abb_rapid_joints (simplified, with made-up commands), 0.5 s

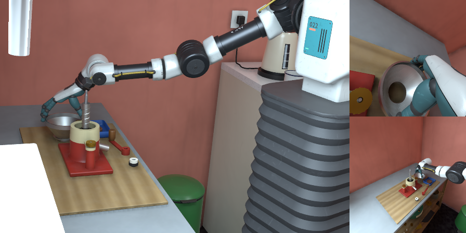R joints 46 30 32 12 -46 14, 574 -592 76, 0 0 -100, 82 -58 0, 96, tips 15 -29 114, 21 117 118, 4 117 120, -13 115 117, -28 110 98. Torso joints 397. Base. Camera 1273 969 714, -56 -76 -33, -82 57 8
MoveAbsJ [46.5,30.2,32.2,12.3,-45.9,13.6], v10, fine, tool0;
g_MoveTo 96.0;
Set_thumb [15.5,-29.0,114.0];
Set_index [21.2,116.6,118.4];
Set_middle [3.7,117.2,120.3];
Set_ring [-12.7,114.7,117.4];
Set_little [-28.2,110.2,98.2];
Set_torso [396.6];
Set_base [0.0,0.0,0.0];

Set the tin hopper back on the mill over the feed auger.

MoveAbsJ [46.8,30.1,31.3,12.2,-45.6,13.4], v10, fine, tool0;
Set_thumb [14.8,-19.5,118.6];
Set_index [20.3,109.8,120.3];
Set_middle [4.6,112.1,120.7];
Set_ring [-12.7,114.1,117.3];
Set_little [-28.2,107.5,99.6];
